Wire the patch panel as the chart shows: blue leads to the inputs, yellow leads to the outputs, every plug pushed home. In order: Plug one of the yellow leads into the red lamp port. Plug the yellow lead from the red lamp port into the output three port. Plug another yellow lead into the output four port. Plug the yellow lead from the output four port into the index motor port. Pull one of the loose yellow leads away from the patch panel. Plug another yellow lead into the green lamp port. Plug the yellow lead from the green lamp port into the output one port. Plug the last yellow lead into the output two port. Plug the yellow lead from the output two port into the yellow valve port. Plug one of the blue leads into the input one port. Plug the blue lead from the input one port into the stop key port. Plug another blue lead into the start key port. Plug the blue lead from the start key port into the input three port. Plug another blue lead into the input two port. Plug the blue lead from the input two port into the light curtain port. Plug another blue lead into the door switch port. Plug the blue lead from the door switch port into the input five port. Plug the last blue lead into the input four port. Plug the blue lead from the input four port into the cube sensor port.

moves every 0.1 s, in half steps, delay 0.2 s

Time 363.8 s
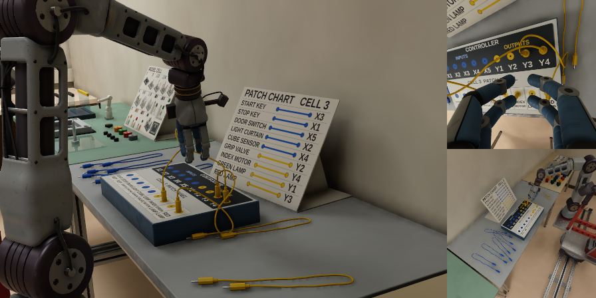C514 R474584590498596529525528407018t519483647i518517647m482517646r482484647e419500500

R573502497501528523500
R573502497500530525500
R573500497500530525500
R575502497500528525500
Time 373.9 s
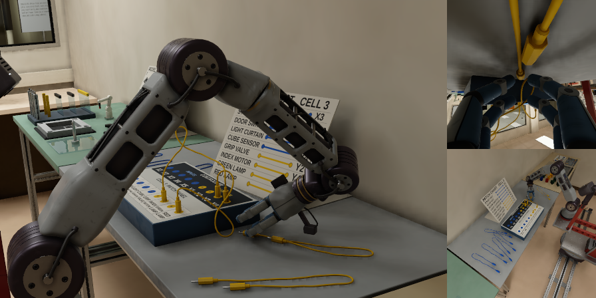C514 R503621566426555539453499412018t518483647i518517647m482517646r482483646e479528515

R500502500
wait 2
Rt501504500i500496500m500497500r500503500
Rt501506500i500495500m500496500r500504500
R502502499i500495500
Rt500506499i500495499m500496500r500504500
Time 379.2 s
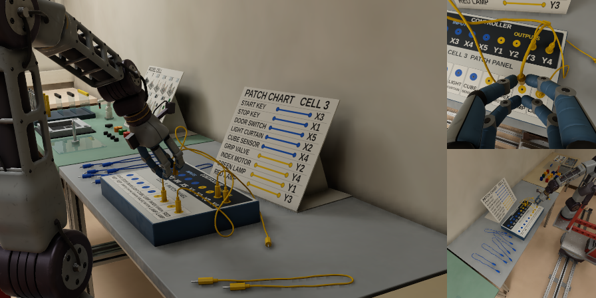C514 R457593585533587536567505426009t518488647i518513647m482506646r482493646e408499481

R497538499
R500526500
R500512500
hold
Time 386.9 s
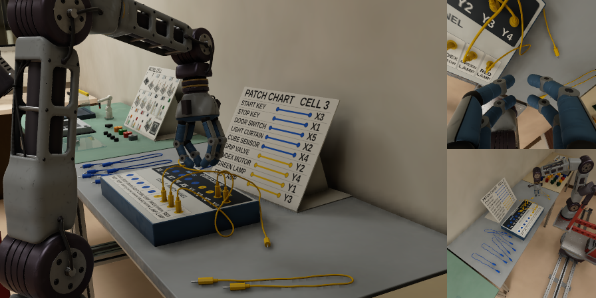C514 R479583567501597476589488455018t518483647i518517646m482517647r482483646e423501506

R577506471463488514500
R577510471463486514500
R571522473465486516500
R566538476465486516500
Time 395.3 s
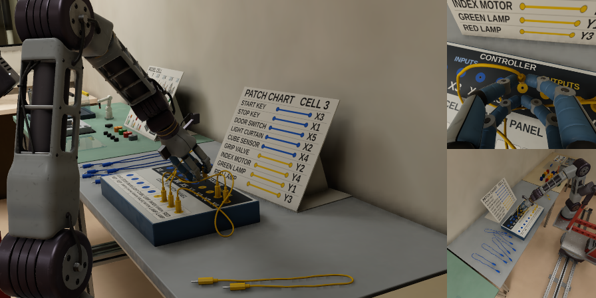C514 R472605619539583540566505425008t518489647i518513647m482504646r482493646e421503518

R497510499
R500514500
R500514500
R500512500
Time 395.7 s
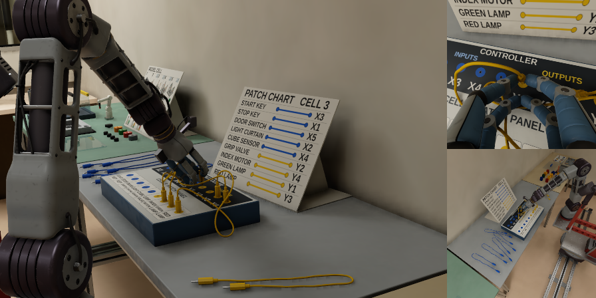C514 R470606618539583540566506425008t518489647i518513647m482504646r482493646e420503517

R500510500
R499508498
R500508500
hold
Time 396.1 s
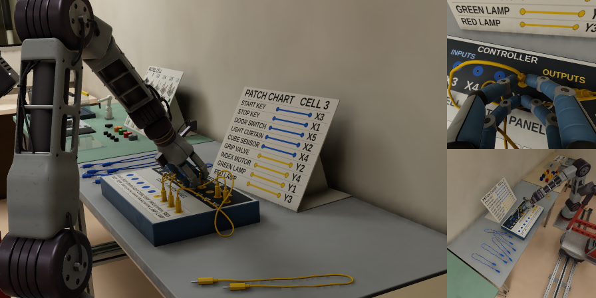C514 R470609618539583540566506425008t518489647i518513647m482504646r482493646e421503518

hold
R503502501496502501500
R503498501490504503500t500505498i500491497m500495497r500506497
R503494501489504504500t500500499i500497498m500503499r500498499
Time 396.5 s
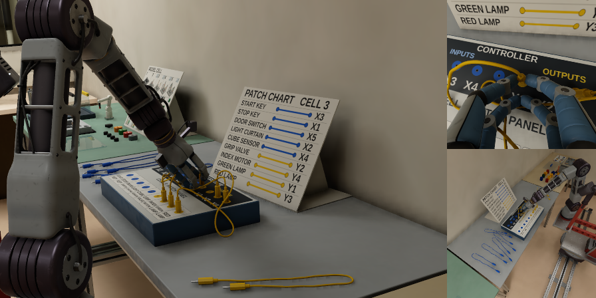C514 R470609618539583540565506424008t518489647i518513647m482504646r482493646e421504519

R503490501489504506500t500497500i500501500m500509501r500493501
R503484503489504506500t500497500i500502500m500509501r500493501
R503480503489504504500i500502500
R501486502492502502500
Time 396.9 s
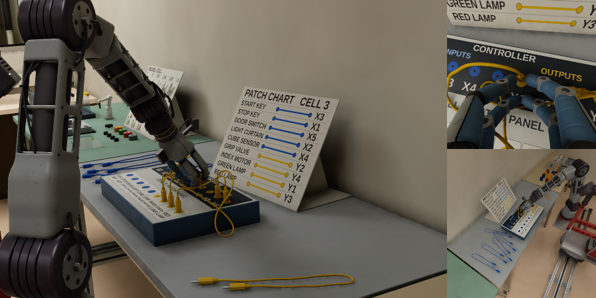C514 R470608618537587533563502422012t518486647i518513647m482510646r482489646e421504520

R500494500
hold
hold
R502500499t500502500i500498500m500498500r500502500
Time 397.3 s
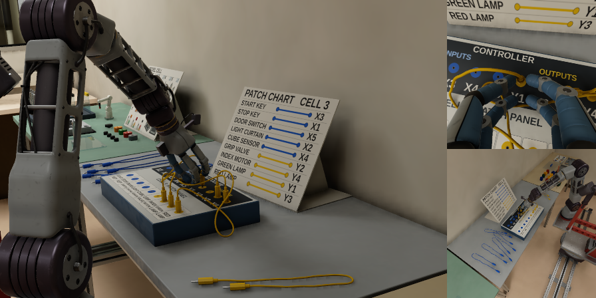C514 R470605618536589528562500422014t518485647i518515647m482514647r482486647e422504521

R503498501t500505500i500495500m500494500r500506500
R503498501t500505500i500495500
Rt500505500i500495500m500494500r500506500
Rt500505500i500495500m500494500r500506500
R500502500t500500499i500499500m500494500r500506500
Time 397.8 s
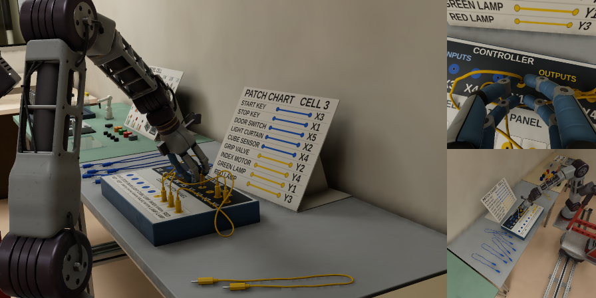C514 R471605618536589528562500422006t518489647i518511647m482509647r482491647e422504521

R500504500m500494499r500506499
R500506500t500505498i500494497m500495497r500505497
R497510499t500510497i500487495m500488494r500512494
R497514499t500514495i500481491m500482490r500518490
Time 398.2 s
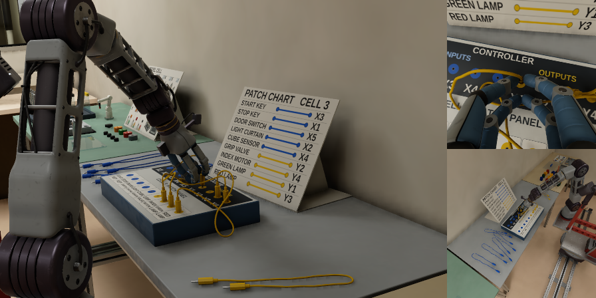C514 R471605618536589529562500422005t518490646i518510647m482506648r482494648e422504521

R497516499t500514493i500479490m500480489r500520489
R499520498t500514494r500519490
R499522498m500481490
R499524498
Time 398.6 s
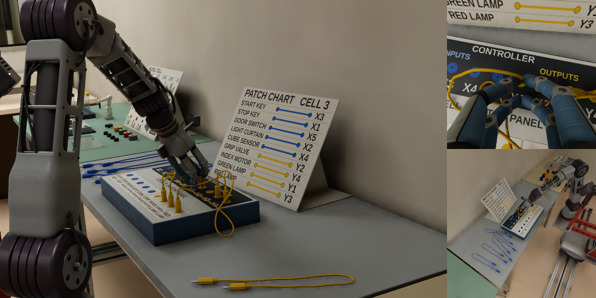C514 R470607618536589529562500422002t519492646i518510647m482505647r482495647e422504522

hold
R501518497
hold
hold
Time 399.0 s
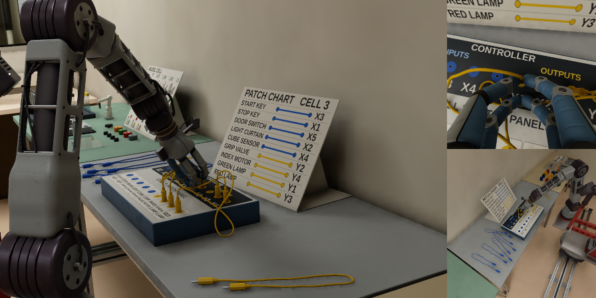C514 R470608618537588530562500422001t519492646i518510646m482505647r482495647e422505522

R501512497t500511495i500482492m500484491r500516491
R501508497t500503498i500492496m500495496r500505496
R502506499t499494499i500503499m500507499r500493499
R502504499t499492500i500507500m500511500r500489500
R502500499t500492501i500508501m500510501r500490501
R500496500t500494501i500507501
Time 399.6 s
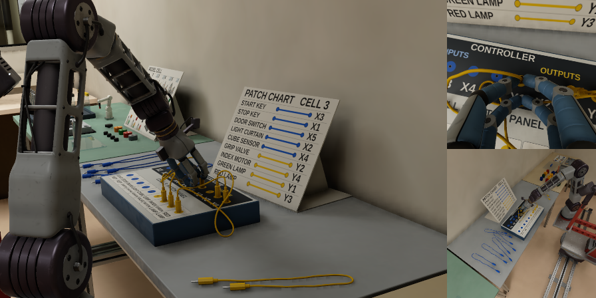C514 R470608618536588529562500422004t519490646i518510646m482507646r482493646e422505522

R497486499t500498500i500503500
R496474499
R495454497499502504500t500501500i500499500
R494436494497504509500
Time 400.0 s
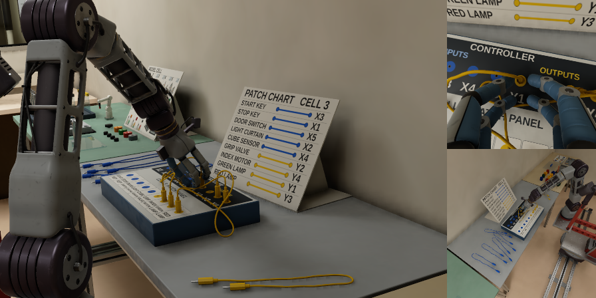C514 R470607618536589528562500422020t518482647i518518646m482516646r482484646e422505522

R494418475493508517500
R493414454490510527500
R497428427488512533500
R505452406487514536500
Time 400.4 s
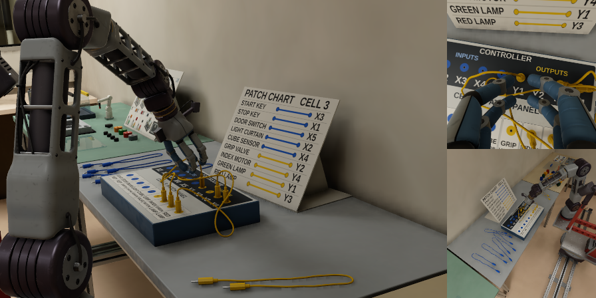C514 R469595615531592525560502420018t518483647i518517646m482516646r482483646e420503516

R511474393487514536500
R514490388487514536500
R514498388487514536500
R516500388487516536500
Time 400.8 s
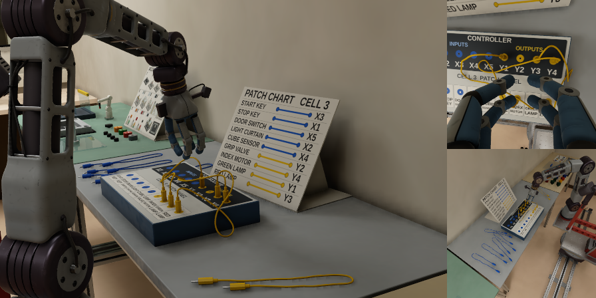C514 R469584597510598516551509415018t518483647i518517646m482516646r482483646e420501506

R515502386484516535500
R517504385484514535500
R517504385487514536500
R518504387487514536500
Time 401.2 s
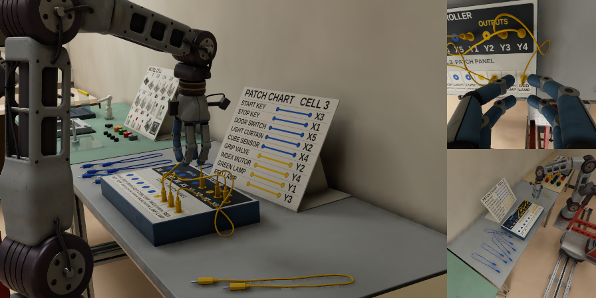C514 R471583574486599508539513409018t518483647i518517646m482517646r482483646e420500500

R518502387485514537500
R518504387484514535500
R517506385484514535500
R517506385485514537500
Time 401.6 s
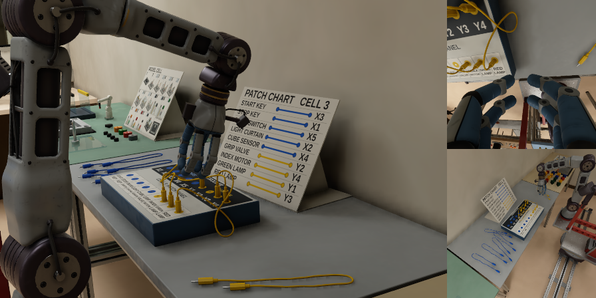C514 R474583548459591501526513404018t518483647i518517646m482517646r482483646e424500498

R517508385485514537500
R518516389485514537500
R518540400485512537500
R517568417487512536500
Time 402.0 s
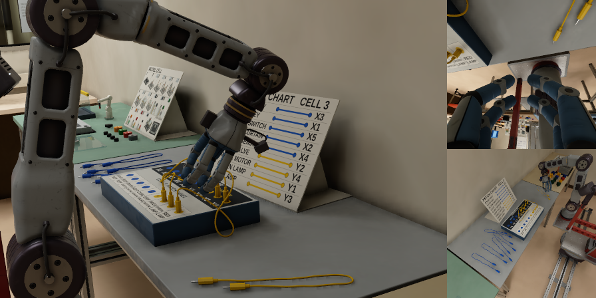C514 R477584528441580499514510401018t518483647i518517646m482517646r482483646e431501497

R510592442486512534500
R508604466485512532500
R504592486490508522500
R503568495
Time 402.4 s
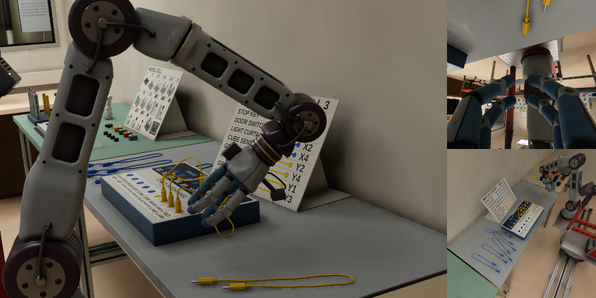C514 R480595511422563500503503400018t518483647i518517646m482517646r482483646e449506497

R499534498
R500514500
hold
hold
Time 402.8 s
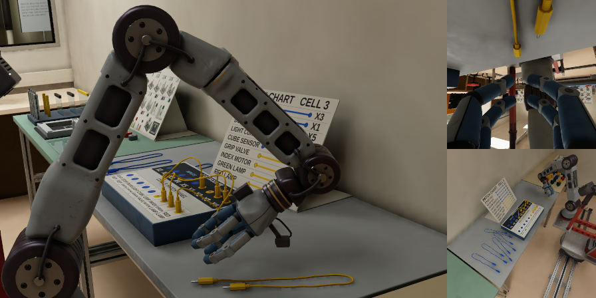C514 R480609509416555500499499400018t518483647i518517646m482517646r482483646e463513498

R501510502
R501522504
R500536506
R499542504
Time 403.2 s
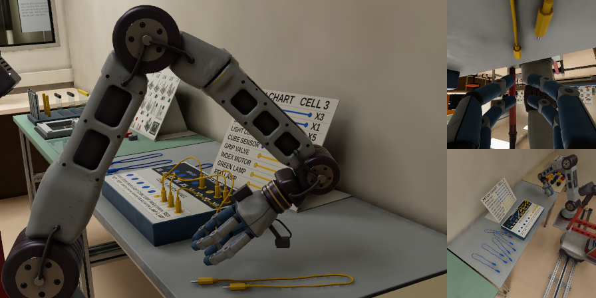C514 R480610509417555500499499400018t518483647i518517646m482517646r482483646e463513498

R501542502
R501536502
R501526502
R500516500
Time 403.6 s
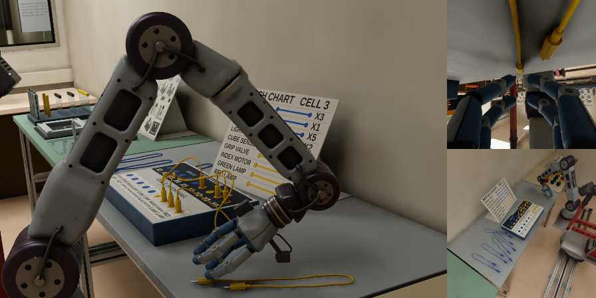C514 R480619510416555500499499400018t518483647i518517646m482517646r482483646e469517499

hold
hold
hold
Rt500503500i500497500m500497500r500503500
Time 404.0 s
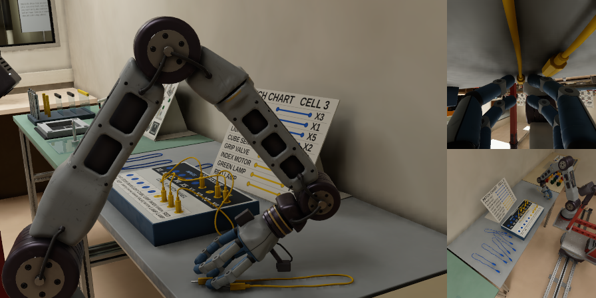C514 R480622510417555500499499400018t518483647i518517646m482517646r482483646e470518500

Rt500505500i500495500m500495500r500505500
Rt500505500
Rt500505500i500495500m500495500r500505500
Rt501500500i500499500m500495500r500505500
Rm500495500r500505500
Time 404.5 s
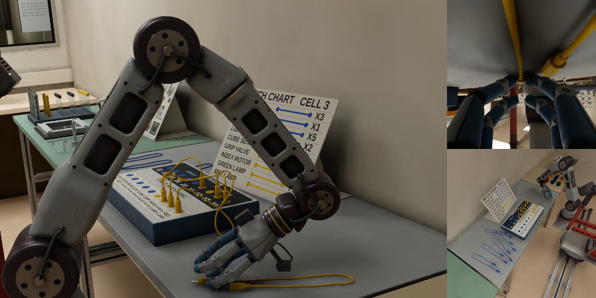C514 R480622510417555500499499400011t518487647i518513647m482512647r482488647e470517500

Rt500500499i500500499m500495500r500505500
Rt500502499i500497499m500499499r500501499
Rt500506498i500492497m500495497r500505497
Rt500508497i500489496m500492496r500508496
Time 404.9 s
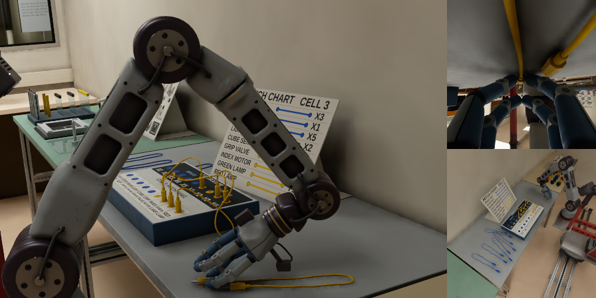C514 R480622510417555500499499400011t518487647i518513647m482507647r482493647e470517500

Rt500505498i500493498m500496498r500504498
Rt500504499i500495498m500497499r500503499
hold
hold
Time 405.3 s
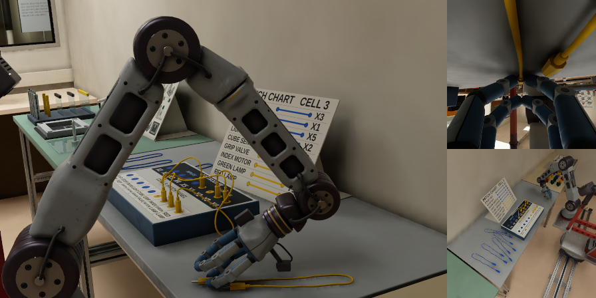C514 R480622510417555500499499400009t518488646i518512647m482506646r482494646e470517500

R500488500499498498500i500494498
R500470500501498497500
R498446501503496489500
R496426499506494481500
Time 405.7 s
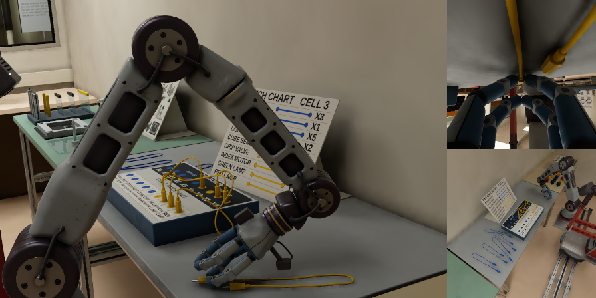C514 R480619510417556499500499400009t518488647i518513647m482507646r482493646e468516499

R493404498510490472500
R493392498510488467500
R491384505512488465500
R493390517512488465500
